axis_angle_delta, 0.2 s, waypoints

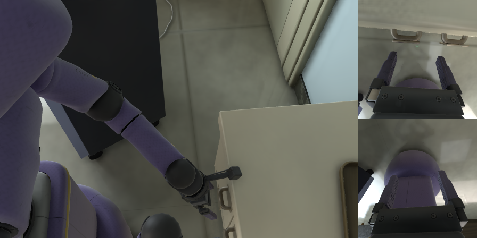R 326 -72 445, 0 0 -100, 0 -100 0, 68. L 443 60 332, 41 -10 -91, -4 -100 9, 68. Camera 350 -199 1207, 3 50 -87, 100 -9 -1

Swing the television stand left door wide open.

right position: 0.0 0.0 0.0
left position: 0.3 0.7 -0.7; rotation: 0.90 -0.26 0.34 3.0
